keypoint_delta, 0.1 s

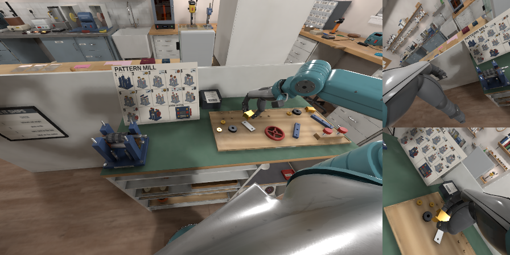R 246 355 402, 1 100 1, -46 0 89, 24, tips 15 27 124, 23 66 126, 6 66 125. L -375 59 111, 0 100 0, 50 0 -87, 96, tips 15 12 123, 21 -106 124, 4 -106 125. Base. Head -30 48. Camera 1382, 0 74 67, 100 0 0

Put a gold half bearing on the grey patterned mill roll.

R434493489495500515500500485t501518494i499491497m500491497 L500501500 B500500500
